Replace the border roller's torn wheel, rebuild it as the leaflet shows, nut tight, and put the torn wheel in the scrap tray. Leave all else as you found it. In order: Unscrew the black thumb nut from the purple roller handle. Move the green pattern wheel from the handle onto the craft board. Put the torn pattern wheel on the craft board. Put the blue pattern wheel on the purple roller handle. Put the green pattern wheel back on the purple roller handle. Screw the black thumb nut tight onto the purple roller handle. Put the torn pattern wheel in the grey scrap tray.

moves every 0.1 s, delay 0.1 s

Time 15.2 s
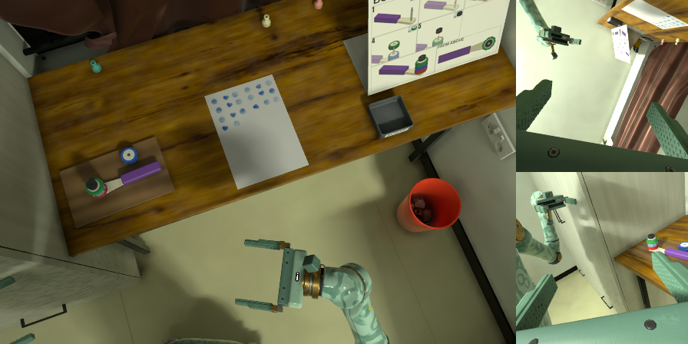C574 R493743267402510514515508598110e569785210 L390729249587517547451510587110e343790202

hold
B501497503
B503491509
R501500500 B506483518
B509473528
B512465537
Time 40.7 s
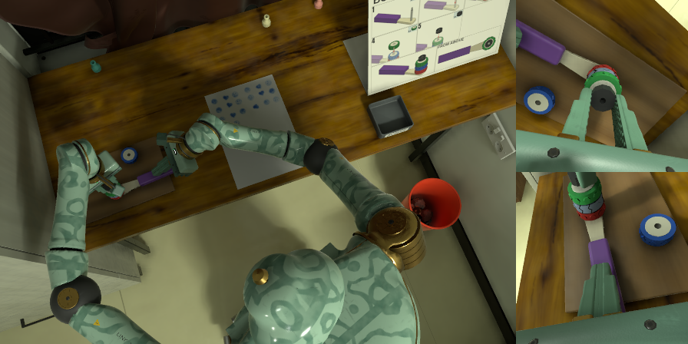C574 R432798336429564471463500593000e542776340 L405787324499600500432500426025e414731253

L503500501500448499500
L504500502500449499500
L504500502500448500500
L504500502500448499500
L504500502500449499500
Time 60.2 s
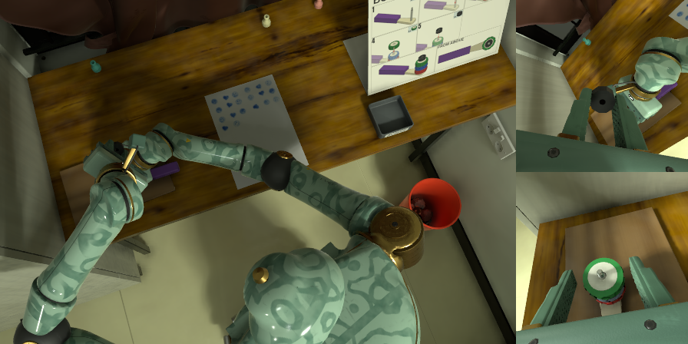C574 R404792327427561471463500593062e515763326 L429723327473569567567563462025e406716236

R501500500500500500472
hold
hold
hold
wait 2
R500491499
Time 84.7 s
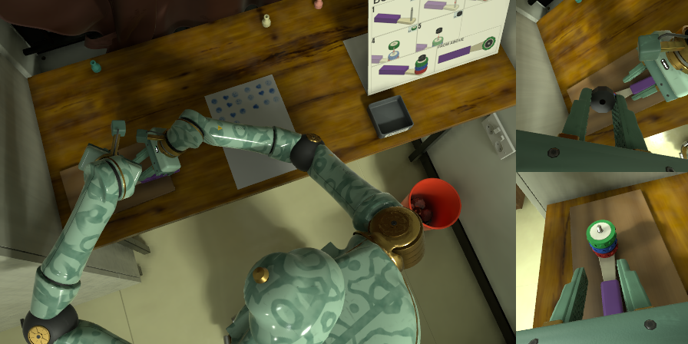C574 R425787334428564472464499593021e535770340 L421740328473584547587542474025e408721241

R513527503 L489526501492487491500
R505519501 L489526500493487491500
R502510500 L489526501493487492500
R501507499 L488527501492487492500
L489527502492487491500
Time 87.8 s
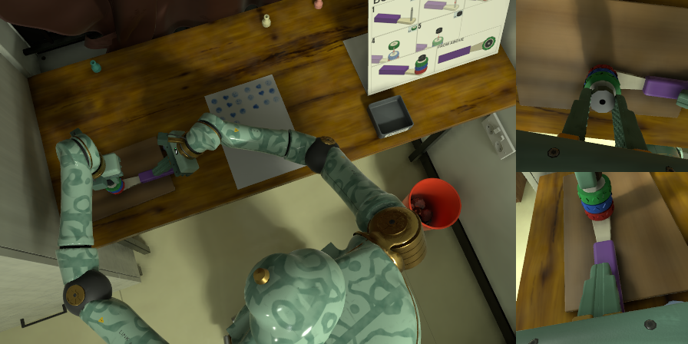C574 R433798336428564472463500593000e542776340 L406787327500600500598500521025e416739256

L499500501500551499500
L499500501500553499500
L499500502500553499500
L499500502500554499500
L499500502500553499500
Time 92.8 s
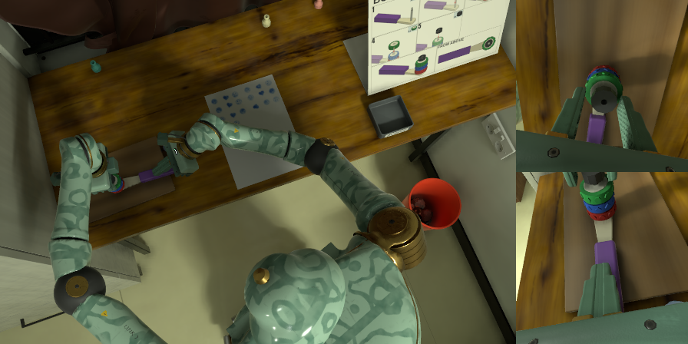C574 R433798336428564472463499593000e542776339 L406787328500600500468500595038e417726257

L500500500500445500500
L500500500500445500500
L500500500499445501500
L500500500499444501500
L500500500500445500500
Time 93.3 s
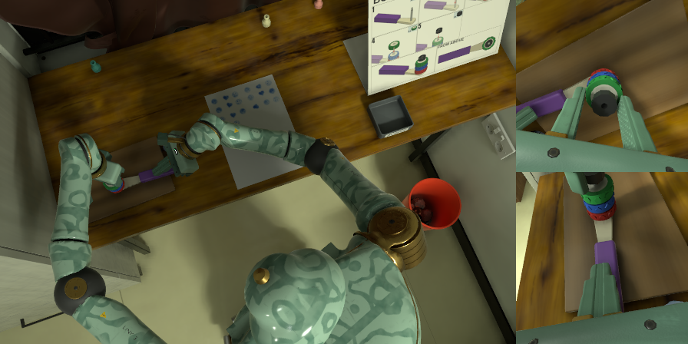C574 R432798336428564472463499593000e542776339 L406787327500600500402500520038e417728256

L499500500500444500500
L499500500500444501500
L500500500500444501500e499508499
L500501499500446500500
L500501499500446500500
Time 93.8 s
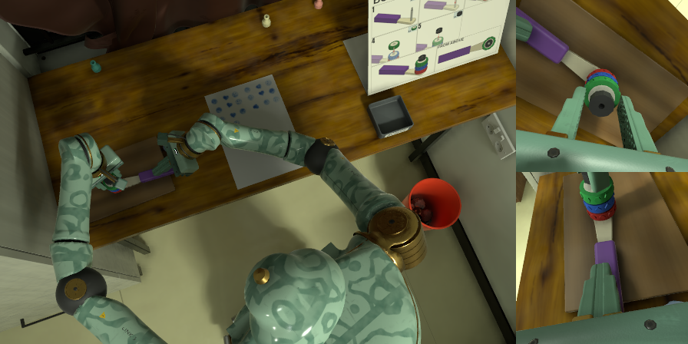C574 R433798336428564472463499593000e542776339 L406787327500600500434500425038e417730256

L500500500499444500500
L500500501499444500500
L500500500500445501500
L500500500500444501500
L500500499500445500500
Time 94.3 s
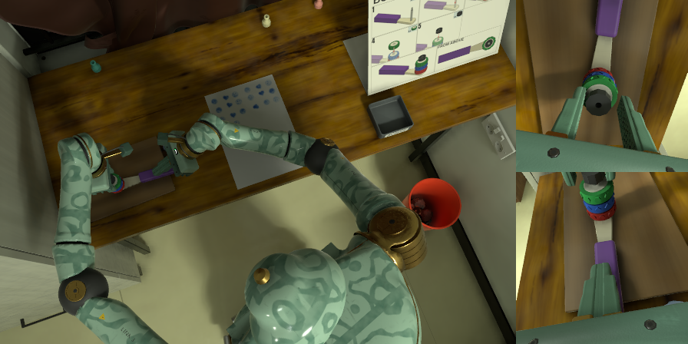C574 R433798336428564472463499593000e542776339 L406787327500600500532500405038e416733256

L500500500500445500500
L500500500499445500500
L500501500499445500500
L500500500500449500500
L498500500500466500500
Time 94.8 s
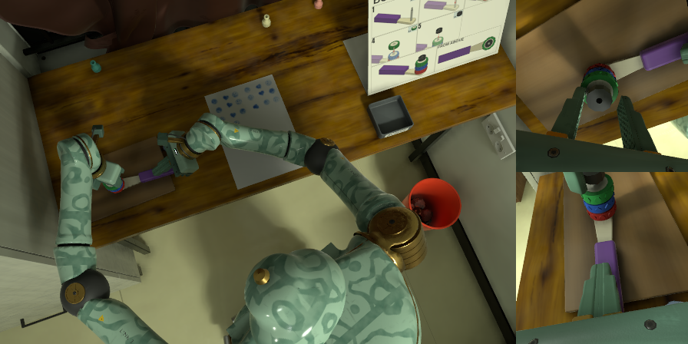C574 R433798336428564472463499593000e542776339 L406787327500600500598500480038e416736256

L496501501500485500500
L497500501500496500500
hold
L500500500500500500500
L500500500500500500476
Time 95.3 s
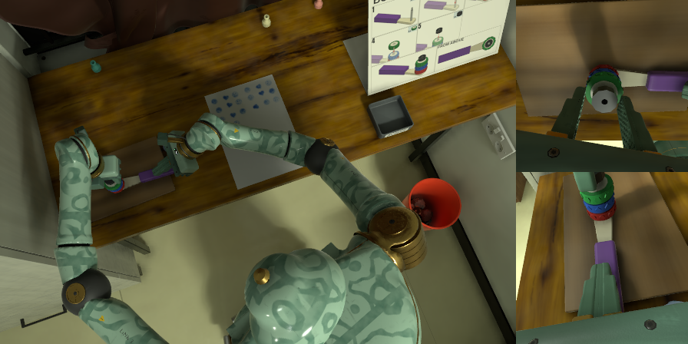C574 R433798336428564472463499593000e542776339 L405787327500600500599500512038e417737256

hold
hold
hold
L499500500500505500500
L499500501500524500500
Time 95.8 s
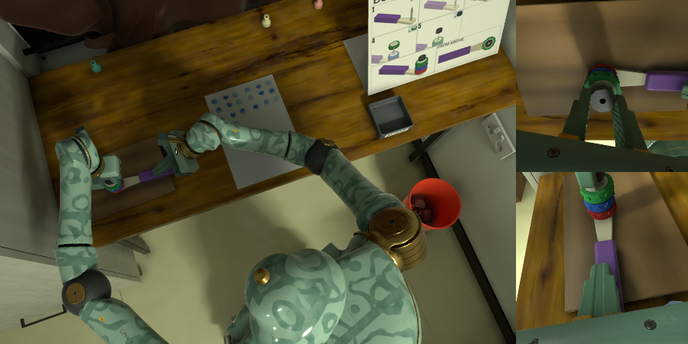C574 R433798336428564472463499593000e542776339 L405787327500600500599500512025e417737256

L499500501500543500500
L499501501500551500500
L500501500500553500500
L501500500500552499500
L501501500500553499500
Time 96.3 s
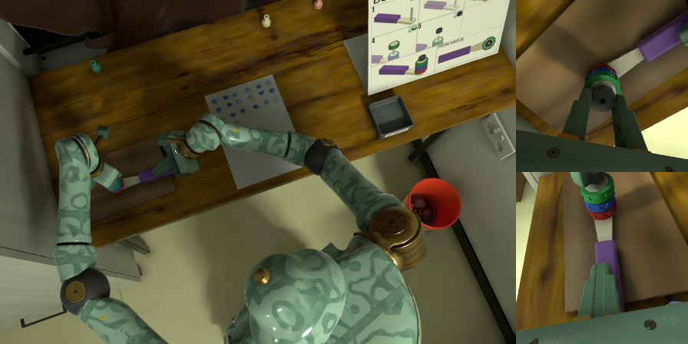C574 R432798336428564472463499593000e542776339 L405787327500600500581500442025e417734256

R501507500 L501501500500553499500
L502501500500553499500
L502501500500552499500
L502501499499552499500
L502501499499553499500
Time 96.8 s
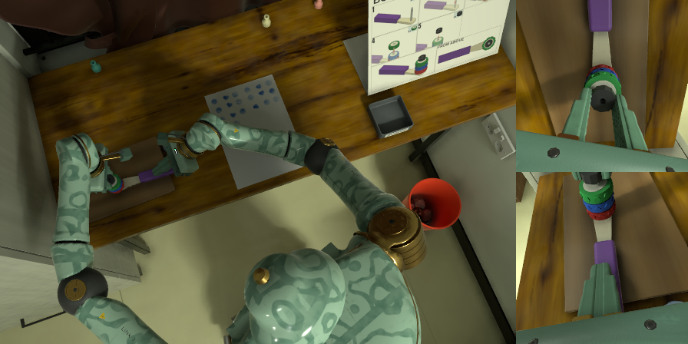C574 R432798336428564472463499593000e542776339 L405787328499600500496500400025e417731256

L502501499499553498500
L502501499499553499500e500500501
L501501499499552499500
L501501499499552499500
L500501499499553499500
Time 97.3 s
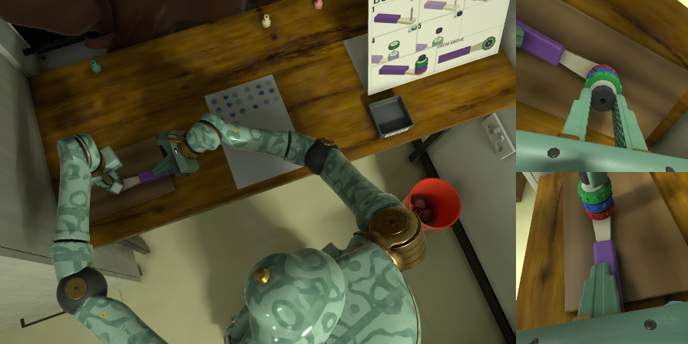C574 R433798336428564472463500593000e542776339 L405787328499600500414499449025e417730256

L500501499499553499500
L499501499500553499500
L499501499500552499500
L498501499499552500500
L497501499499553500500
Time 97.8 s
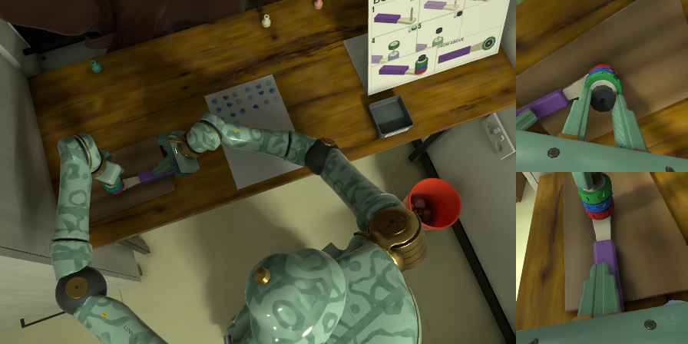C574 R433798336428564472463499593000e542776339 L406787328500600501410499544025e417728257

L497501500500552500500
L497501500500553500500
L496501500500553500500
L496501501500553500500
L496501501501553501500
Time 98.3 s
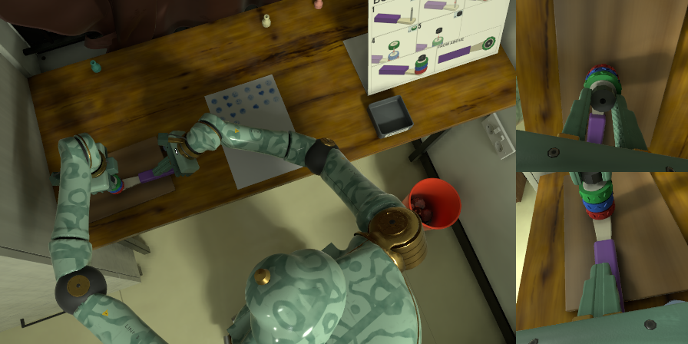C574 R433798336428564472463499593000e542776339 L406787327501600500488500599025e418726257

L497501501501553500500
L498501501500548500500
L498501502500528501500
hold
L499501501500501500500
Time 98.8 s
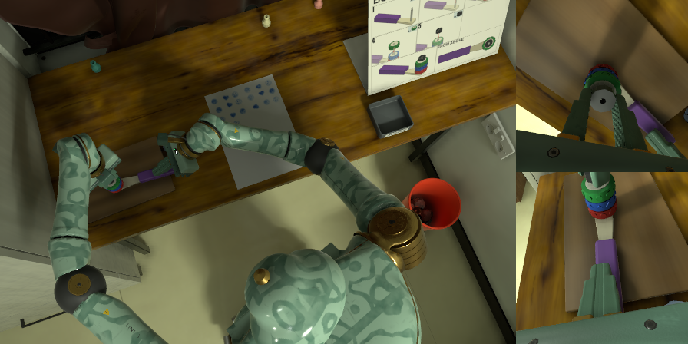C574 R433798336428564472463499593000e542776339 L406787328500600500565500576025e418725257

hold
hold
L499501501500500500513
hold
L500501501500499500500
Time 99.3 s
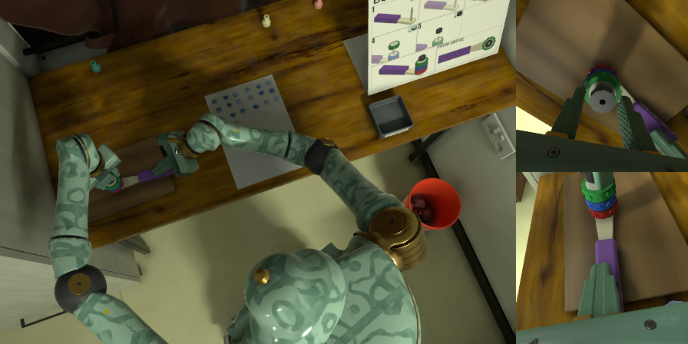C574 R433798336428564472463499593000e542776339 L405788328500600500568499573038e418725257

hold
L500500500500494500500
L500500500500474500500
L500500500500455500500
L500500500500446500500
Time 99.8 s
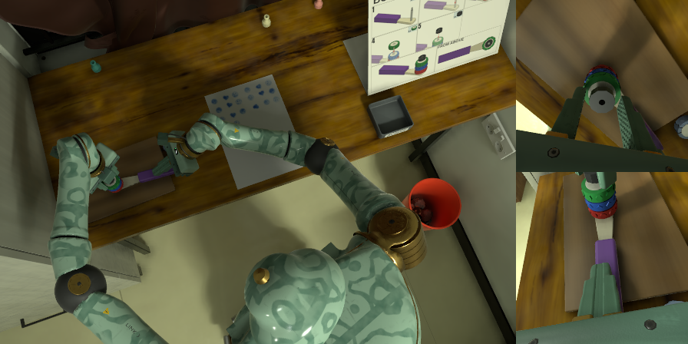C574 R433798336428564472463499593000e542776339 L405788328500600501546499589038e418725257

L500501499500444500500
L499501500499444500500
L499500500499445500500e500506500
L500500500500445501500
L500500500500445501500
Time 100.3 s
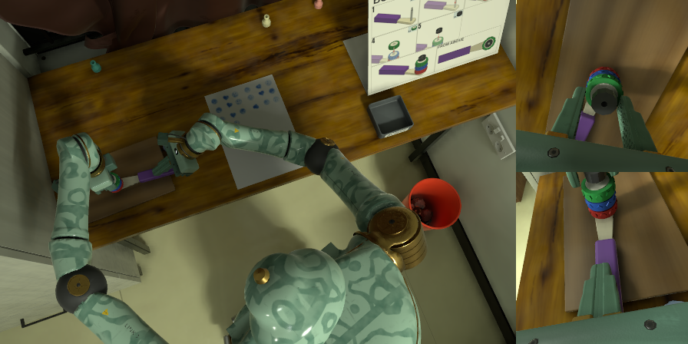C574 R433798336428564472463500593000e542776339 L405788328500600500446500584038e418727257

L500500500500445500500
L500500500500445500500
L500500500500445500500
L499500500500445501500
L500500500499444501500
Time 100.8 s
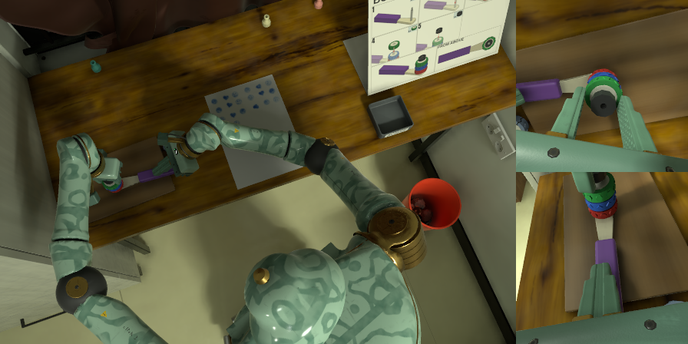C574 R433798336428564472463499593000e542776339 L405788328500600500400500496038e417728257

L500500500500444500500
L500501500500445500500
L499501499500445500500
L500500500500445500500
L500500500499444500500
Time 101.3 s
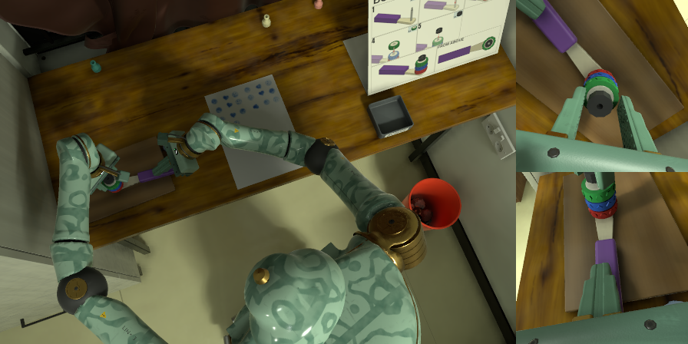C574 R433798336428564472463499593000e542776339 L405788327500600500454500411038e417730256

L500500500499444500500
L500500500500444501500e499508500
L499500500500445501500
L499501500500445500500
L500500500499445500500
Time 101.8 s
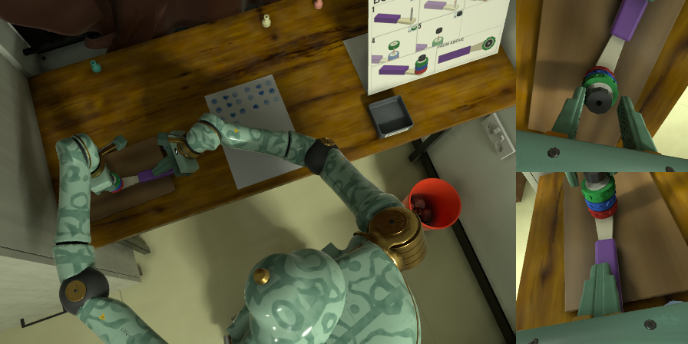C574 R433798336428564472463499593000e542776339 L405787327500600500545500411038e417733256

L500500500499445500500
L500500500500444500500
L500501500500450500500
L498500501500468500500
L497500502500485500500
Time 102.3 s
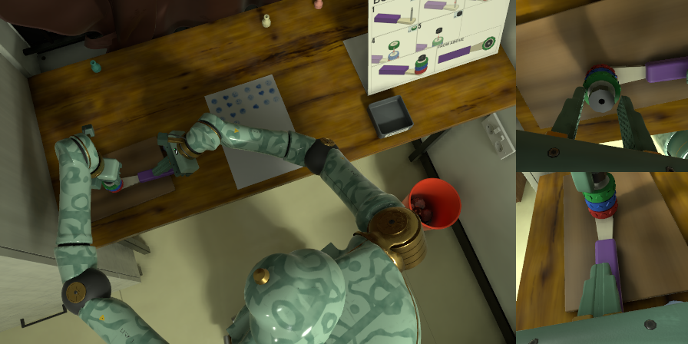C574 R433798336428564472463499593000e542776339 L405787327500600500600500491038e417736256

hold
hold
L500500500500500500476
hold
hold
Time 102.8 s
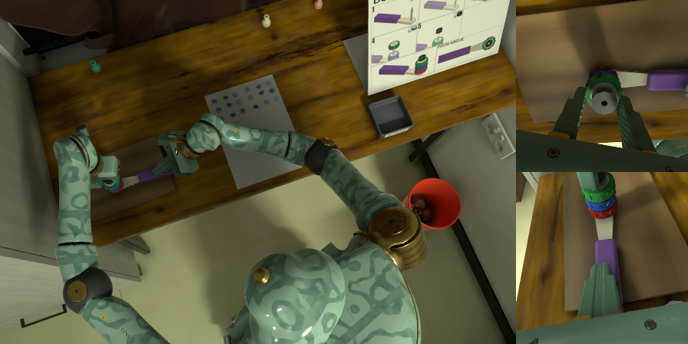C574 R433798336428564472463499593000e542776339 L404787328501600500600499505025e417736257

hold
hold
L499500500500514500500
L499501500500535500500
L500501500500548500500
L500500500500551500500
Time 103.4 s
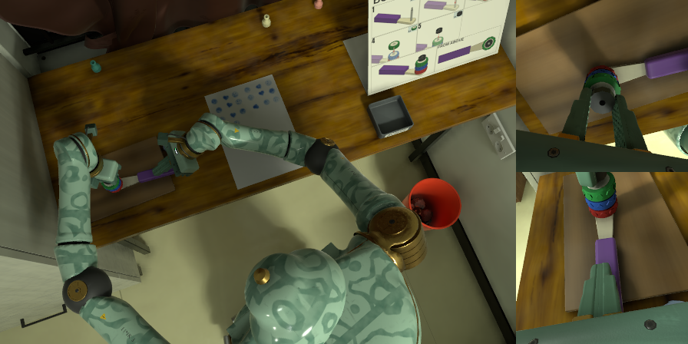C574 R433798336428564472463499593000e542776339 L404787328500600500596500471025e417736257

L500501500500552500500
L500501500500552500500
L500500500500552499500
L501501500500552499500
L501500500500552499500
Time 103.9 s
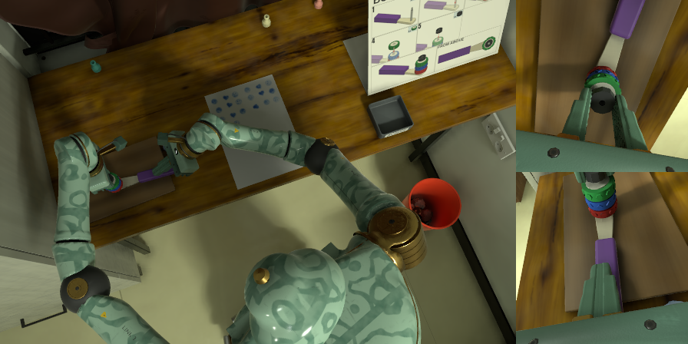C574 R433798336428564472463499593000e542776339 L404787328500600500539500408025e417733257

L501500500500552499500
L501501500500552499500
L501500500500552499500
L501500499500552499500
L501500499499551499500
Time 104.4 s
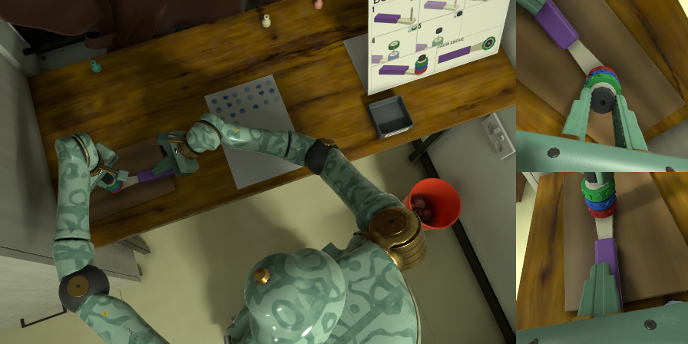C574 R433798336428564472463499593000e542776339 L404788328499600500436500423025e418730257

L501500499499552499500
L500500500500552499500
L500500500500551499500
L500500500500552499500
L500500500500552499500
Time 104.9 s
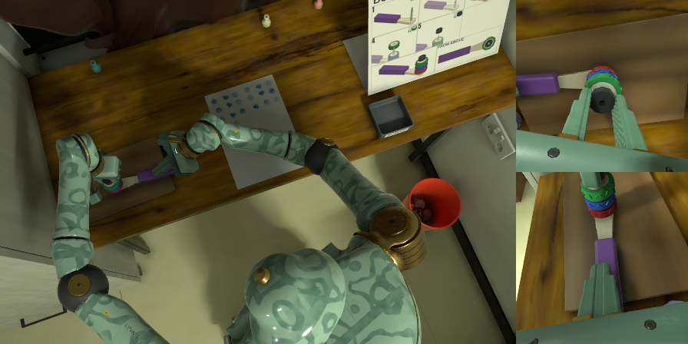C574 R433798336428564472463499593000e542776339 L405788328499600500400499509025e418728258

L499500500500552500500
L499500500500553500500
L499501500500552499500
L499501500500551500500
L499501500500552500500
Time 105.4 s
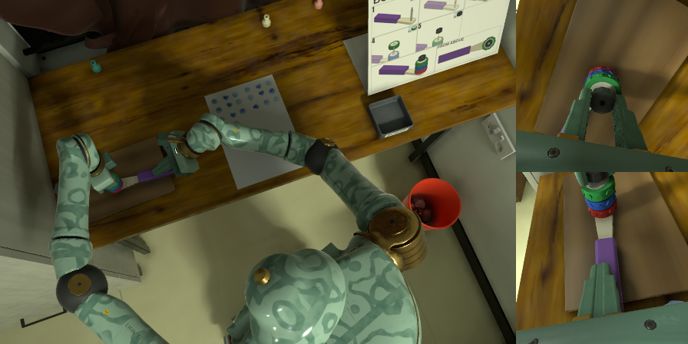C574 R433798336428564472463499593000e542776339 L405788328500600501453499588025e418727257

L498501501499552499500
L498501501499551500500
L499501501500552500500
L499501501501552500500
L499501501500538500500
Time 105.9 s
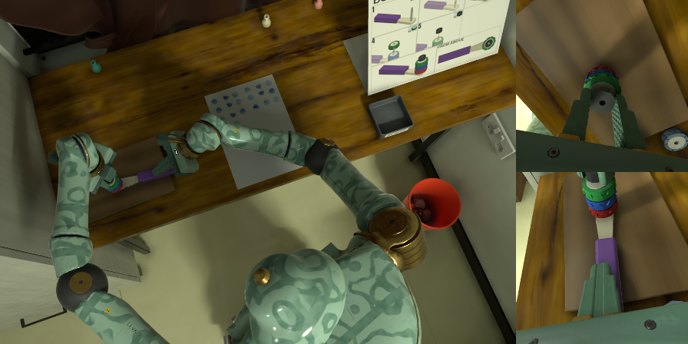C574 R433798336428564472463499593000e542776339 L405788328500600500547500588025e418725258

L499501501500517500500
hold
hold
L499501501500500500513
hold
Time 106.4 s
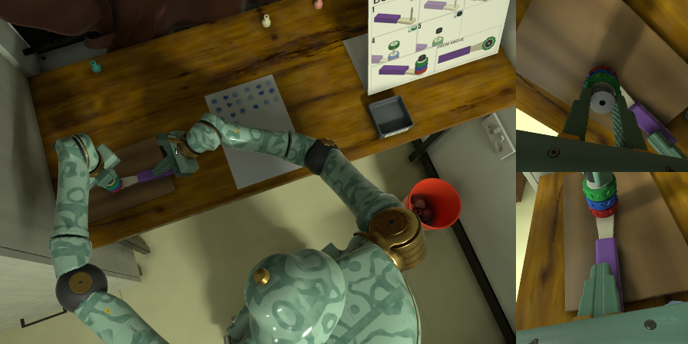C574 R433798336428564472463499593000e542776339 L405788328500600501567499574025e418725258

hold
hold
L500500500500494500500
L500500500500474500500e498505499
L500500500500455500500
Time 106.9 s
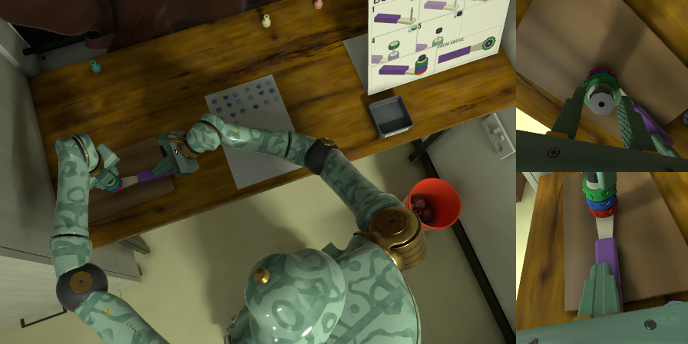C574 R433798336428564472463499593000e542776339 L405788328500600501561500579038e418725258

L500500500500446500500
L500500500500445500500
L500500500499444500500
L499500500499444500500
L499500501500445501500
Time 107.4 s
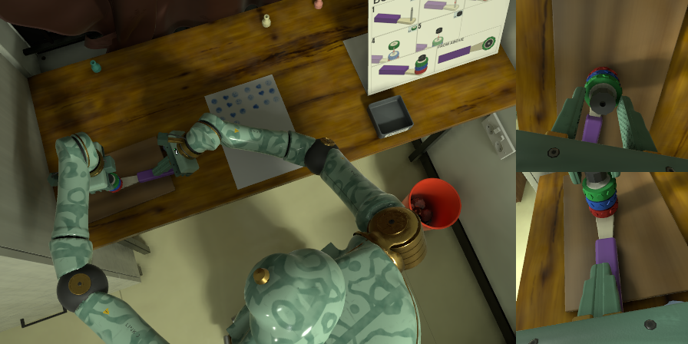C574 R433798336428564472463499593000e542776339 L405788328500600500475500597038e418727258

L500500500500445501500
L500500500500445500500
L499501500500444500500
L500501500500445500500
L500500500500445501500
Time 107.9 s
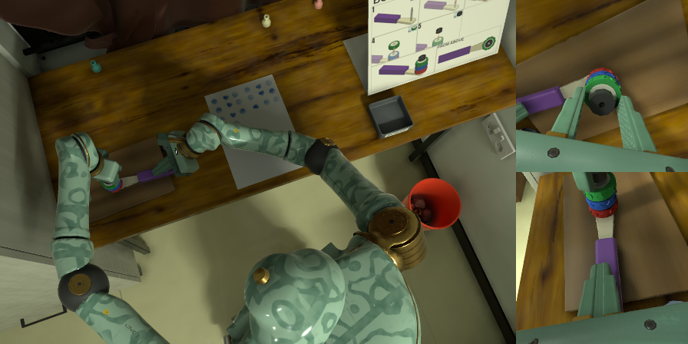C574 R433798336428564472463499593000e542776339 L404788328500600500401500516038e418728258

L500500500500445501500
L500500500500445500500
L499500500500445500500
L500500500499445500500
L500500500499444500500
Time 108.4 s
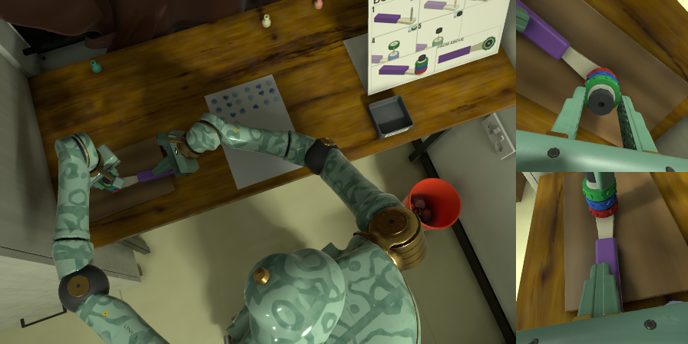C574 R433798336428564472463499593000e542776339 L404788328500600500436500423038e418730257

L500500500500445501500e499508500
L499501500500445501500
L500501500500444500500
L500500500500445500500
L500500500499445500500
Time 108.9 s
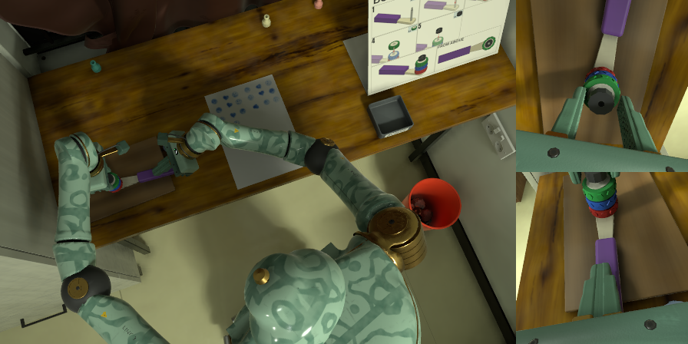C574 R433798336428564472463499593000e542776339 L404788328500600500535500406038e418733257

L500500500499444500500
L500500501500444500500
L500501500500445501500
L500501500499450500500
L499500500500467500500
